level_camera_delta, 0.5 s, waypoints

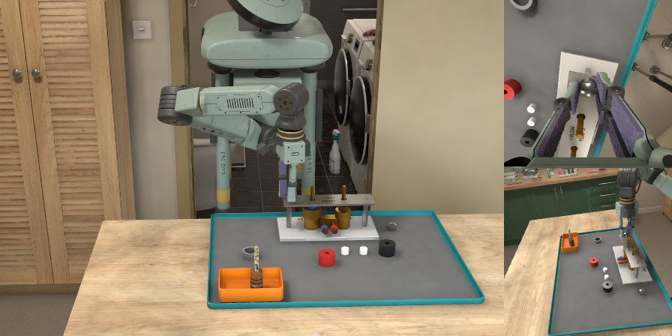R 92 765 1686, 0 100 0, -22 0 97, 23. Base. Camera 879, 0 38 92, 100 0 0

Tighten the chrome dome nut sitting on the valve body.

R500500501500500500511 B500500500
